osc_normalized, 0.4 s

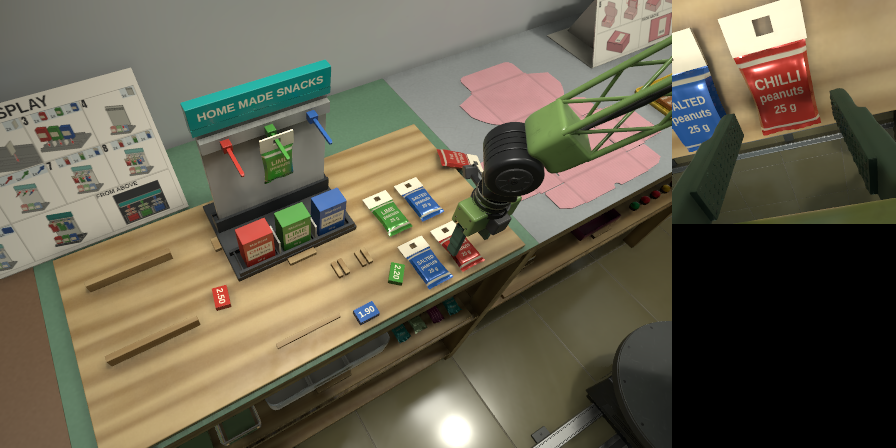R 869 25 62, -1 -1 -100, -75 -66 1, 71. Base. Camera 1066 561 806, 8 -57 -82, -98 -21 5

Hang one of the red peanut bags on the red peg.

[0.034, -0.039, -0.203, 0.000, 0.000, 0.000, -0.36, 0.000, 0.000, 0.000]
